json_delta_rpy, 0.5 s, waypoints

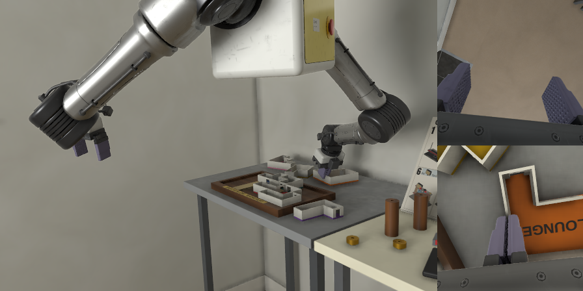R 47 -609 39, 32 -32 -89, -71 -71 0, 2. L 561 1 233, 0 -16 -99, -98 18 -3, 94. Base. Camera -282 861 462, 45 -87 -20, -89 -44 -6

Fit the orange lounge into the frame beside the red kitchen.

{"right": {"position": {"x": -3.9, "y": 28.8, "z": 59.9}, "rotation": {"roll": 0.0, "pitch": 0.0, "yaw": 10.6}, "grip": 0.00}, "left": {"position": {"x": 0.0, "y": -0.5, "z": 0.1}}, "base": {"forward": 0.0, "left": -0.2, "turn_left": 0.0}}
